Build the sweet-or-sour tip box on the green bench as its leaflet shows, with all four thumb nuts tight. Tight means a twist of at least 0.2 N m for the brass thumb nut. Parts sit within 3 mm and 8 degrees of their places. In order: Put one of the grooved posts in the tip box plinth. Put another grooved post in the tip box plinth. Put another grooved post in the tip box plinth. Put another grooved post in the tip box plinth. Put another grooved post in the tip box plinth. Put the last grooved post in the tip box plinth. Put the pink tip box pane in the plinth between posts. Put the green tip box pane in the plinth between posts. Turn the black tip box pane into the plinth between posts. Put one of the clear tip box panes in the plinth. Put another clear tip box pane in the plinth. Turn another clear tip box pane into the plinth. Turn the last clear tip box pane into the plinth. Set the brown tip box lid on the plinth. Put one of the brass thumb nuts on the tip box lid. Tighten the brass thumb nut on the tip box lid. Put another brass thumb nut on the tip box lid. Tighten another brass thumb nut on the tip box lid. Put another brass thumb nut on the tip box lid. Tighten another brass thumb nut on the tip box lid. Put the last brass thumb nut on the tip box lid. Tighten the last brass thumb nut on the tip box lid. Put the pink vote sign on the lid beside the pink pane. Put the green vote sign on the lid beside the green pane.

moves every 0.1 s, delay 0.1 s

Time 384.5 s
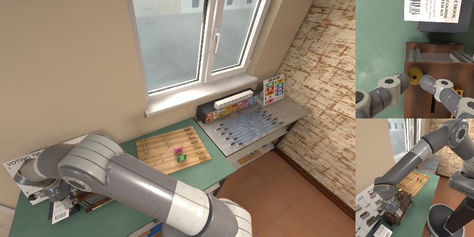C544 R372692308500600500438500578013t500481676i530625657m500517679r470625657e455572291

R501500501500449500500
R501500500500448500500
R501500500500448500500
R500500500500448500500
R500500500500448500500
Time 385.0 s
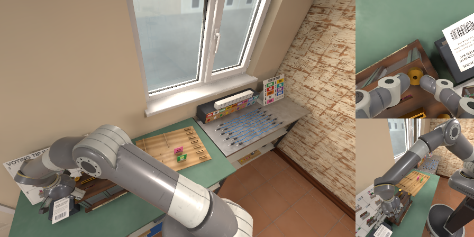C544 R372692308500600500400500499013t500481676i530625657m500517679r470625657e457573297

R500500500500449500500
R501500500500450500500
R501500500500450500500
R500500500500451500500
R500500500500452500500
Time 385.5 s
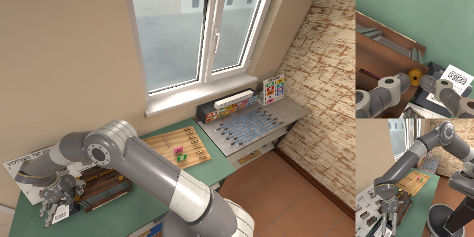C544 R372692308500600500455500411013t500481676i530625657m500517679r470625657e459575306

R500500500500468500500
R500500500500488500500
hold
hold
R500504500
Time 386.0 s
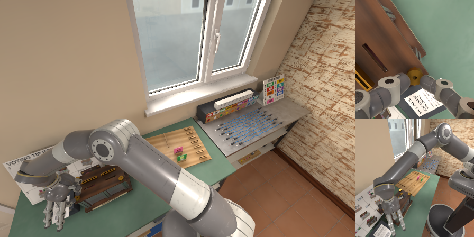C544 R372692308500600500483500401013t500481676i530625657m500517679r470625657e460576307

R500508500500504500500
R501506500500522500500
R501504501500541500500
R500504501500549500500
R500504500500550499500
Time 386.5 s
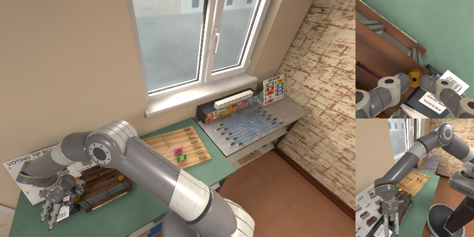C544 R372693308499600500444499417012t500481676i530625657m500517678r470625657e458576306

R501504500500551499500
R501504501500553500500
R501504501500553500500
R501504501500553499500
R501504500500553499500
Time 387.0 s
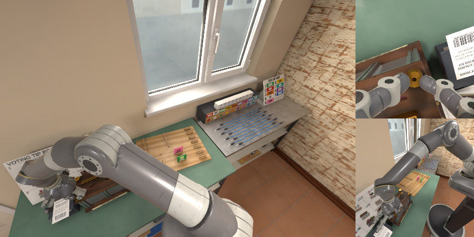C544 R372693308500600500401500513012t500481676i530625657m500517678r470625657e456574297

R501504500500553500500
R502504500500553500500
R502504500500553499500
R501504500500553499500
R501504500500554500500
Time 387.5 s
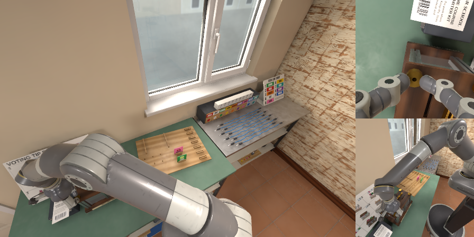C544 R372693308500600500450500587012t500481676i530625657m500517678r470625657e454573290

R502504500500555500500
R502504500499555500500
R501504499499556500500
R501504499500556499500
R501504499500555499500t500501500
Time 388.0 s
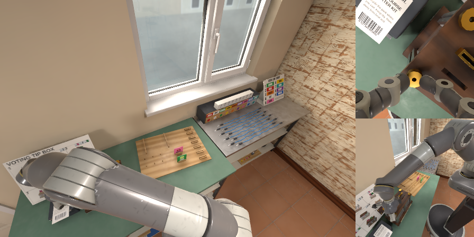C544 R372693308499600500552501586012t500481676i530625657m500517678r470625657e452573281

R501504499500555500500m500500501
R501504499500555500500e495505486
R501504499500556499500
R500503499500549500500
R500498499500527500500
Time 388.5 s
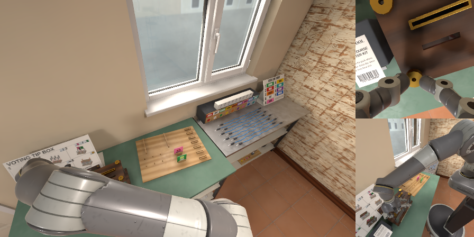C544 R372693308500600500600500498012t500481676i530625657m500517678r470625657e450575272

R500496500500501500500
R500497501500472500500
R501498500500452500500
R500498500500446500500m500500499
R500500500500445500500
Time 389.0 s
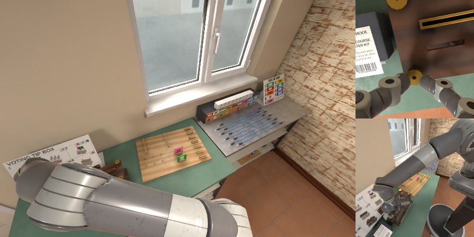C544 R372692308500600500594500534012t500482676i530625657m500517679r470625657e451573273

R500500500500445500500t500499500
R501499500500445500500
R501499500500446500500
R500500500499446500500
R500501500499446500500
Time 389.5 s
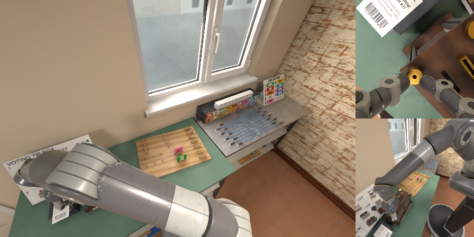C544 R372692308500600500505500600012t500481676i530625657m500517678r470625657e454572285

R500500500500446500500
R501499500500447500500
R501500500500448500500
R500501501500448500500
R500500500500448500500
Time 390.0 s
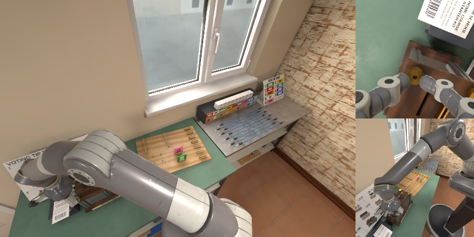C544 R372692308500600500416500555012t500481676i530625657m500517678r470625657e456572294

R500499499500448500500
R501499500500448500500
R501500501500448500500
R500500500500449500500
R500500500500450500500
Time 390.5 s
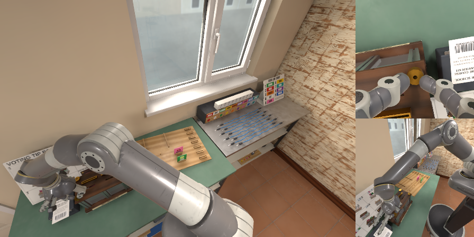C544 R372692308500600500406500467012t500481676i530625657m500517678r470625657e458573300

R500500500500450500500
R501500500500450500500
R500500500500450500500
R500500500501460500500
R500500500500481500500
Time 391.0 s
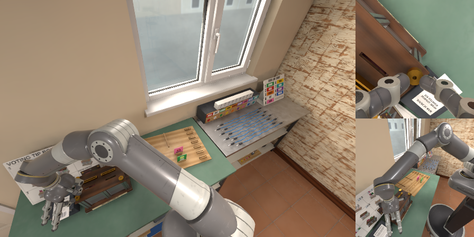C544 R372692308500600500473500404012t500481676i530625657m500517678r470625657e459576307

hold
hold
hold
R500504500
R500508500500504500500
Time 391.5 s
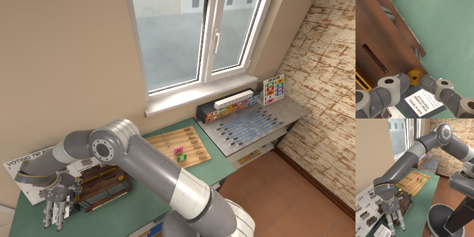C544 R372692308500600500482500402012t500481676i530625657m500517678r470625657e460577308

R500507500500521500500
R501504501500541500500
R501504501500549500500t500501500
R500504501500550499500m500501502
R501504501500551499500
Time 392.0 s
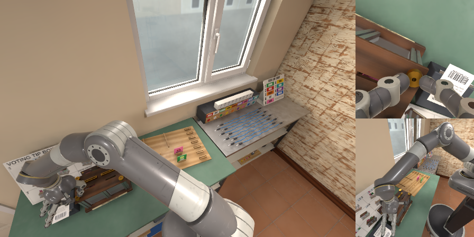C544 R372693308499600499429499430012t500481676i530625657m500516677r470625657e458576305

R501504500500553500500
R501504500500553500500
R501504501500553499500
R501505501500553499500
R502505500500553499500m500502502
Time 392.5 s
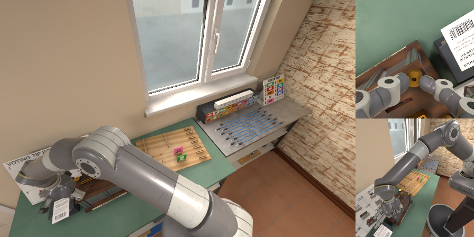C544 R371693308499600500403499523012t500481676i530625657m500516678r470625657e456574297

R502504500500553499500t500502500
R502505500500552499500
R502505500500553500500
R502505500499555500500m500502502
R502505500499555499500t500501499
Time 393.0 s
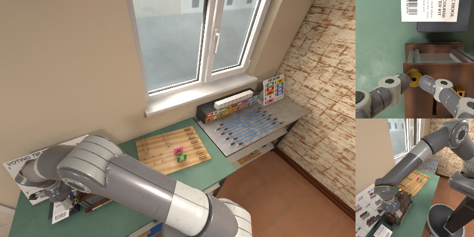C544 R372693308499600500469499595011t500481676i530625657m500516678r470625657e454572289

R502505500500552499500
R501505499500531499500m500503501
hold
hold
R500500500500500500500m500503502
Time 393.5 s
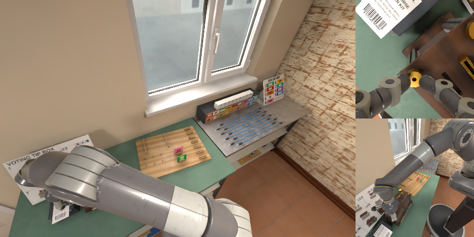C544 R372693308500600500528500596011t500482675i530625657m500516678r470625657e452573283

hold
Rt500499500
hold
hold
R501503500500510500500m500500499
R501505500499522500500m500499499
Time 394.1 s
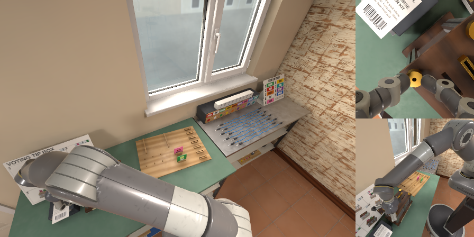C544 R372693308500600500528500596014t500481675i530625657m500519680r470625657e452573283

R501504499499536500500t500500501
R501504500500549500500m500498499
R501503499500555499500m500497499
R501503499500556499500t500499501
R501504500500555499500m500496499
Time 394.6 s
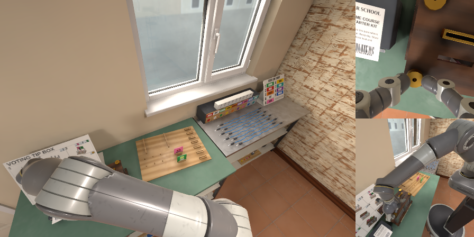C544 R372694308500600500586501551014t500482676i530625657m500519679r470625657e450574276

R501503500500551500500
R500499500500532500500m500495499
R500496500500507499500
R500496500500477499500m500495498
R500498500501455500500m500498499
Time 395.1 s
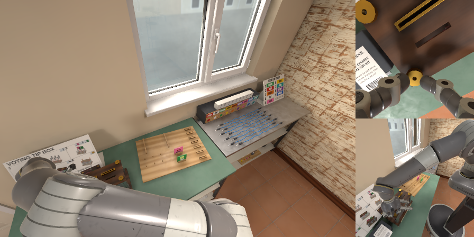C544 R372693308500600499599500485012t500481676i530625657m500516678r470625657e449575270

R500499500500446501500m500501500
R500499500500445500500t500501499
R500500501500445500500
R500500500500445500500m500501501
R501499500500446500500
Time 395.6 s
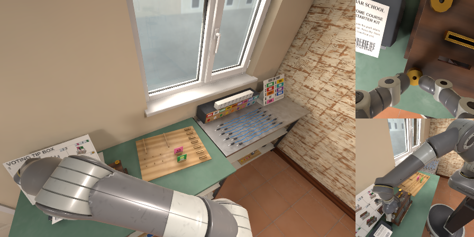C544 R372692308500600500567500574011t500481676i530625657m500515678r470625657e452573278

R501499500499446500500m500501500
R500500500499445500500
R500500500500446500500
R501500500500447500500
R501499500500448500500
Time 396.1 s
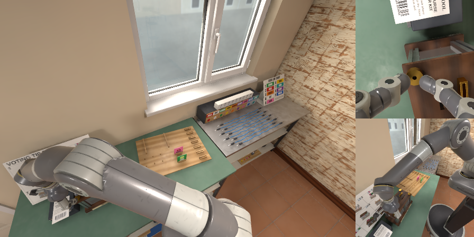C544 R372692308500600500467500594011t500482676i530625657m500516678r470625657e454572288

R501500500500448500500
R500500500500448500500
R500500500500448500500
R500500500500449500500
R501500500500449500500
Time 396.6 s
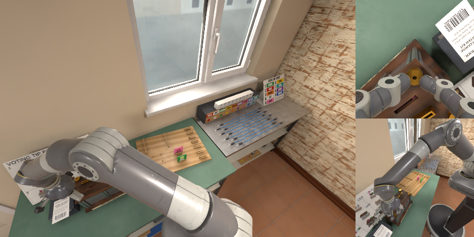C544 R372692308500600500402500521011t500482676i530625657m500517678r470625657e457573296

R501500500500448500500
R500500500500449500500
R500500500500450500500
R500500500500450500500
R501500500500450500500
